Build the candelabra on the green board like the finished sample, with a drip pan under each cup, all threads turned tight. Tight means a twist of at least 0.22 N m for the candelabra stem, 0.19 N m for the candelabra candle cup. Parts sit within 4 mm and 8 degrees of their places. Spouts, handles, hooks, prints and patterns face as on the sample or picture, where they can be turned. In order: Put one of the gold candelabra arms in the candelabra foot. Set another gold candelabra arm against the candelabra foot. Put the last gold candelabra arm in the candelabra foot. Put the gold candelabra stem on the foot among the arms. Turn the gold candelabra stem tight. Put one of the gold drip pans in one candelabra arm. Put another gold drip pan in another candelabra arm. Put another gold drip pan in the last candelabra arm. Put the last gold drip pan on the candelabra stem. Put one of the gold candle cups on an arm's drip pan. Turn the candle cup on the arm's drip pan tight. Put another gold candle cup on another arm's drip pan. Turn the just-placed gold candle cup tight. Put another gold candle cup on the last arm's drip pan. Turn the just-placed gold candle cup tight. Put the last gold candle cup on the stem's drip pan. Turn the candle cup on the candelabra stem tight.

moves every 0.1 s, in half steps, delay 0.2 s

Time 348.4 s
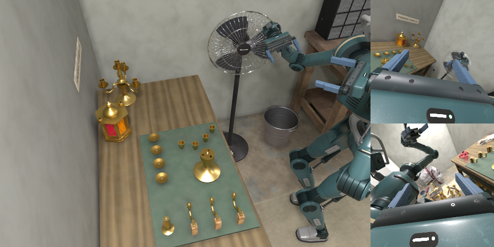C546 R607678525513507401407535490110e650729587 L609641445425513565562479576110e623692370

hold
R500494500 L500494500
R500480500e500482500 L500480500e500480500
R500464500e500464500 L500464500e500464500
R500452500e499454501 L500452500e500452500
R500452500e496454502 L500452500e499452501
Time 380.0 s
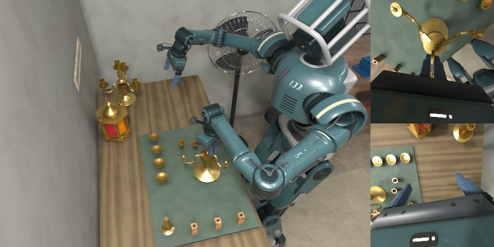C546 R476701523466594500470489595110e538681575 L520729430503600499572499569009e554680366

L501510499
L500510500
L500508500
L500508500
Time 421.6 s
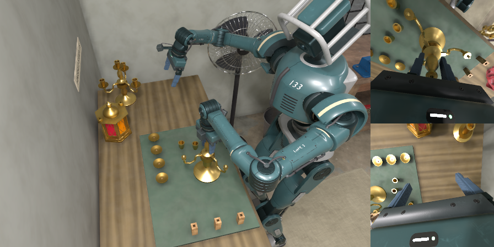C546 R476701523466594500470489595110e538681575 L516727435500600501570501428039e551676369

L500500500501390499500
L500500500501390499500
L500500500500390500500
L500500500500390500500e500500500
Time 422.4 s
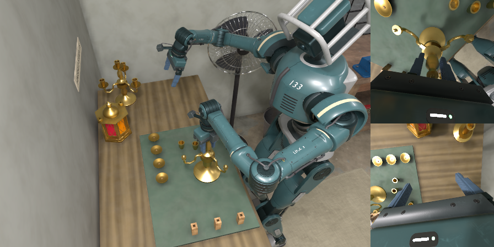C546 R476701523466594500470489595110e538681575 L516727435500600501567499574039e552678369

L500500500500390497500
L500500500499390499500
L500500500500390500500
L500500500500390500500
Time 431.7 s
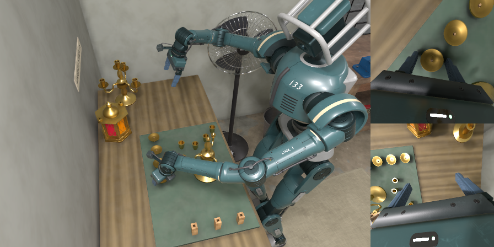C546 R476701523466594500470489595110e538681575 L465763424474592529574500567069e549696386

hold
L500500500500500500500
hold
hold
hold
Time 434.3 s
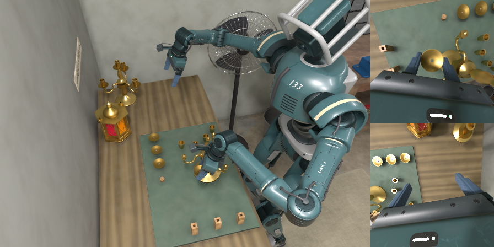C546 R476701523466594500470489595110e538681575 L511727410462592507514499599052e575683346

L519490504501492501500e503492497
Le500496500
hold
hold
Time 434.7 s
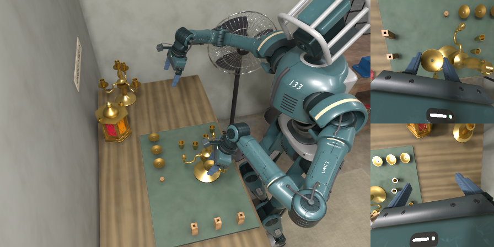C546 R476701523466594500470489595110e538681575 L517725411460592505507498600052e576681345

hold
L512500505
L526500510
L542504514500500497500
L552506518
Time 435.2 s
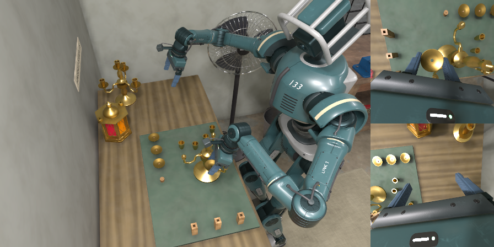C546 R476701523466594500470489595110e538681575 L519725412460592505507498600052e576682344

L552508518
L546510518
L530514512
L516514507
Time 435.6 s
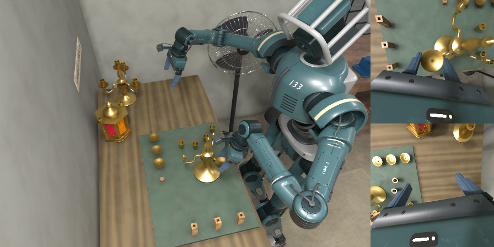C546 R476701523466594500470489595110e538681575 L528726415461592505507498600052e577683344

L506510503
hold
hold
L500498500
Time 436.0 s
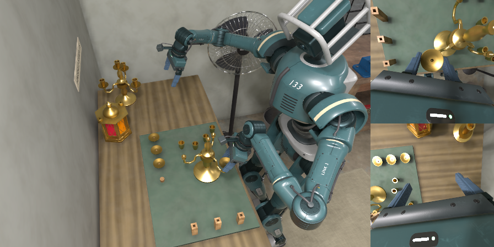C546 R476701523466594500470489595110e538681575 L532729417462592505507498600052e578684344

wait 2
L500502500
L499504499
L499506499
L500508500
L500510500
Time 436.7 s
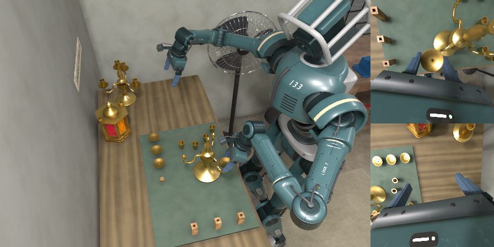C546 R476701523466594500470489595110e538681575 L532729417462592505507498600052e578685344

L500510500
L500500500
L500494500
hold
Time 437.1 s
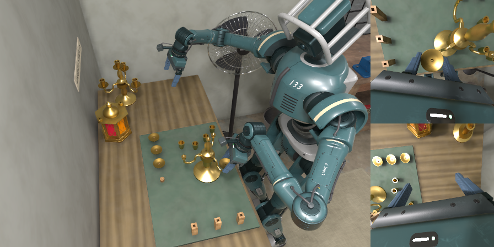C546 R476701523466594500470489595110e538681575 L532731417462592505507498600052e578685344

hold
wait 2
L500502500
L500504500
L497504500
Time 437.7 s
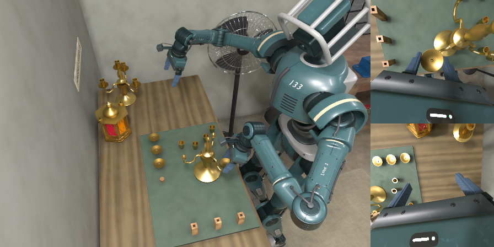C546 R476701523466594500470489595110e538681575 L532730417462592505507498600052e578685344

L496502499
hold
hold
hold
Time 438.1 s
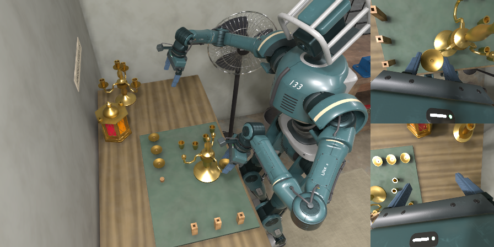C546 R476701523466594500470489595110e538681575 L531730417462592505507498600052e578685344

hold
L501500501
hold
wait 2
L500502500
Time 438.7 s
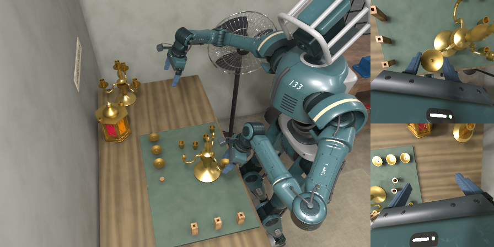C546 R476701523466594500470489595110e538681575 L531730417462592505507498600052e578685344

L500508500
L500510500
L500510500
L500510500
L500510500
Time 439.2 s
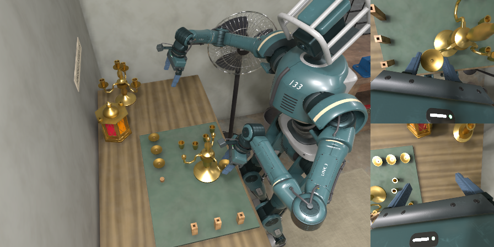C546 R476701523466594500470489595110e538681575 L531732417462592505507498600052e578686344

L500500500
hold
L500500500
hold
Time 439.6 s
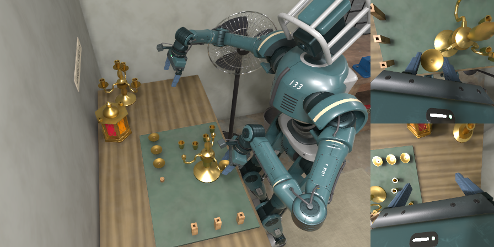C546 R476701523466594500470489595110e538681575 L531733417462592505507498600052e579687344

hold
hold
L500500500500500500514
hold
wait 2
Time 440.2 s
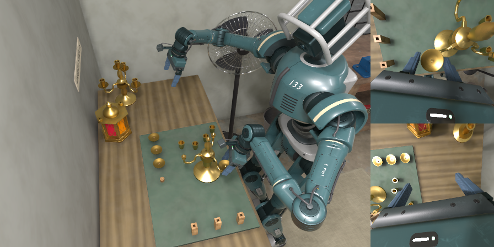C546 R476701523466594500470489595110e538681575 L531733417462592505507498600063e579687344

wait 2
R492518488500508500460 L500482500
R485538472497516500460 L498466496
R474558457496524499460 L494460478499498499500
R468572446494532500468 L487462458497496497500
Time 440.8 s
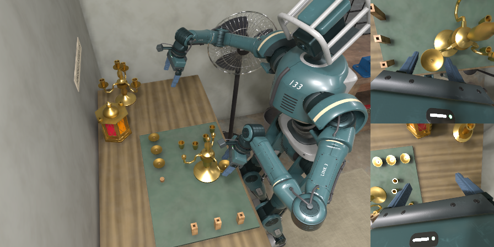C546 R475703521466594501474489596105e536683573 L531730417462592505507498600066e578685344

R464582439496536502500 L478462433496492496500
R464584439496536502500 L474462416496490496500
R464582436494536503500 L471462408496490496500
R464582436494536503500 L470464406494492495500
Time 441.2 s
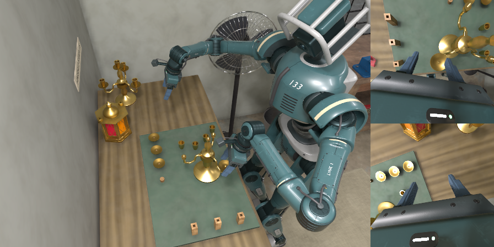C546 R469717511467594505494492599073e531689564 L529723408463593502504499600066e582681341

R464582439496536504500 L473466406493492496500
R464584439496536504500 L473466406494490497500
R464580439495534506500 L471468408494490497500
R465574443495532506500 L470468406493490496500
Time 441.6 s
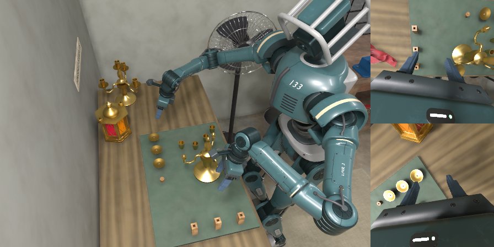C546 R460737496468594512524496597068e525699544 L522714386466594495497504600066e593674336

R472558457496526504500 L471468410493490496500e510482495
R481540471497518503500 L473470417494492497500e506482497
R491518486 L482476437496494499500
L487484458497496497500
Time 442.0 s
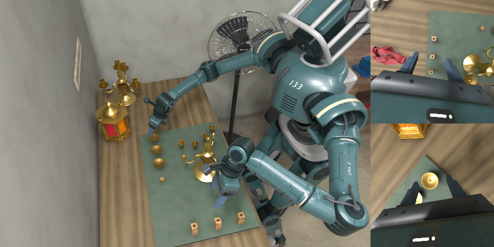C546 R454751486469594516544499590068e523702532 L516708368469594490490508599066e595672335

L492490479
hold
hold
hold
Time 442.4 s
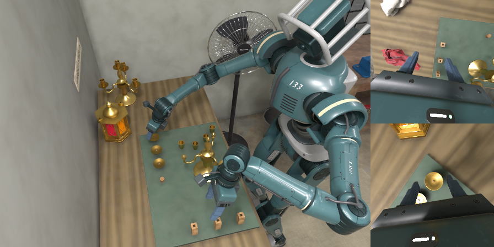C546 R453753484469594516547500588068e523703529 L513704358471595487487510599066e595670335

R500514500
R500528500
R500538500500502500500
R501538501
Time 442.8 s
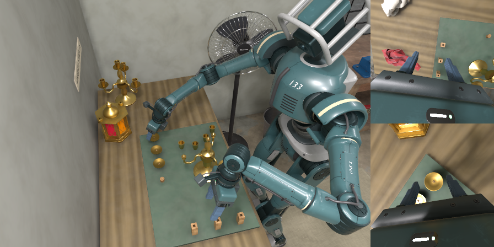C546 R453756484469594516547500588068e523704528 L513704358470595487487510599066e595670335

R500532500
R500522500
R500512500
hold
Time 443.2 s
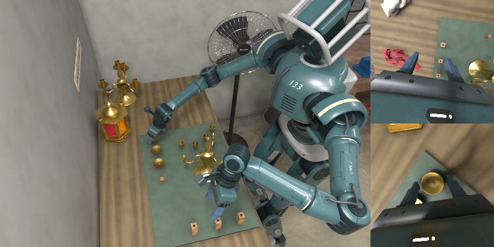C546 R453763484469594517548500588068e524706527 L513704358470595487487510599066e595670335

hold
R500498500500500500480
hold
hold
hold
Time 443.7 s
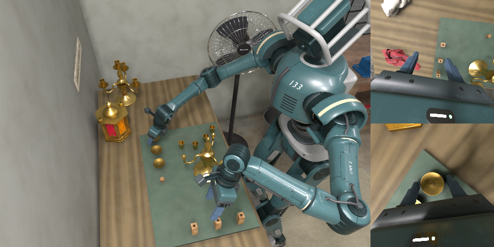C546 R453763484469594517548500588067e525706527 L513704358471595487487510599066e595670335

hold
hold
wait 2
R500482500500498500500
R507464498500494500500
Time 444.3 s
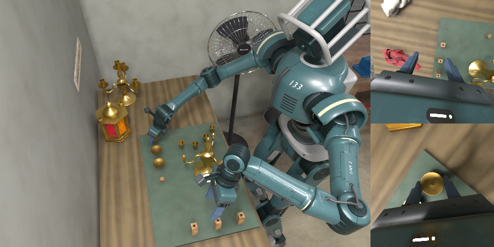C546 R453763484469594517548500588052e525706527 L513704358471595487487510599066e595670335

R529454492498482496500
R556454487498468493500
R580452484498458493500
R597450481498450493500
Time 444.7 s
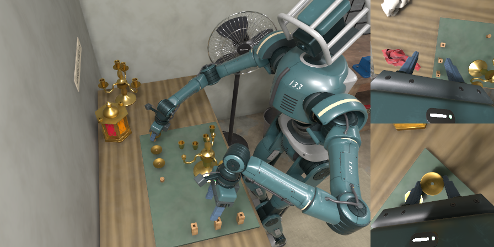C546 R459754483469594512535500594052e525705534 L513704358471595487487510599066e595670335

R603450478498446493500
R603454478498446496500
R603454478497448497500
R604454479499448499500
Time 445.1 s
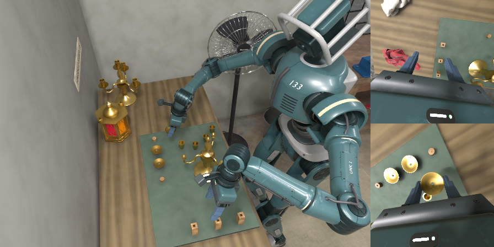C546 R480743479469595499498501600052e528704546 L513704358471595487487510599066e595670335

R603452478497446500500
R604452476497446503500
R601454477496448504500
R595456480496450507500
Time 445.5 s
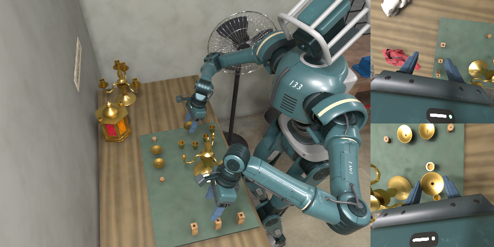C546 R502733474471595485460502591052e530702553 L513704358471595487487510599066e595670335

R574464485497462506500
R551476490499474504500
R525488493499486501500
R508496497
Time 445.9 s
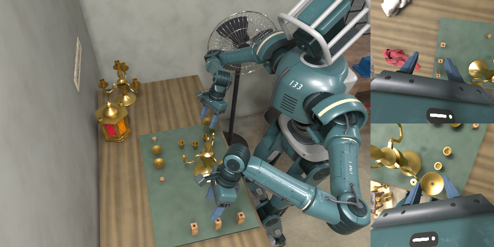C546 R517726471472593476437501577052e530701555 L513704358470595487487510599066e595670335

hold
hold
R504502484
R509504467
R511506453
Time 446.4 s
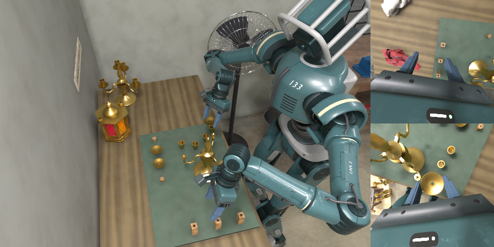C546 R520725471473593474434501575052e530701554 L513704358470595487487510599066e595670335

R512508449
R510512460
R505514477
R503510491
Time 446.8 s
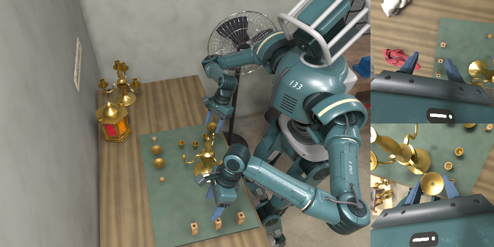C546 R522727461473593475434501575052e526704543 L513704358471595487487510599066e595670335

hold
hold
hold
hold
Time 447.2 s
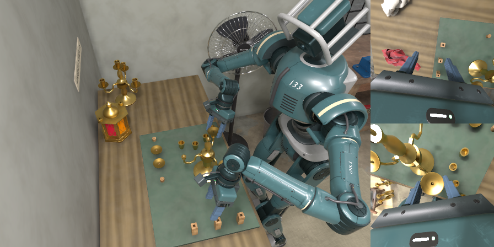C546 R523729459473593474434501575052e527704542 L513704358470595487487510599066e595670335

R501502501
R501506501
R500510500
R499510501
R500512500
R500512500
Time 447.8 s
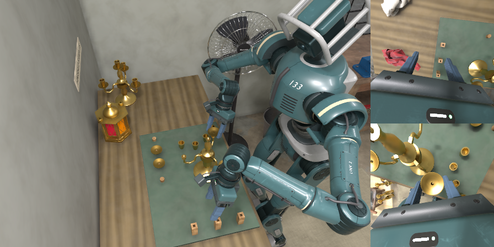C546 R523730459473593474434501575052e527705542 L513704358470595487487510599066e595670335

R500510500
R500510500
R500510500
R500500500
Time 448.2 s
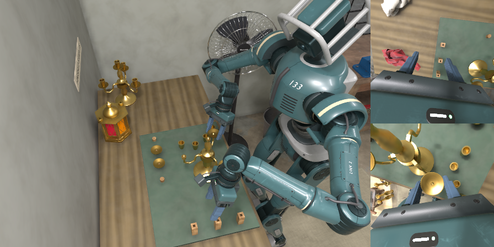C546 R523732459473593474434501575052e528706543 L513704358471595487487510599066e595670335

hold
R500500500
hold
hold
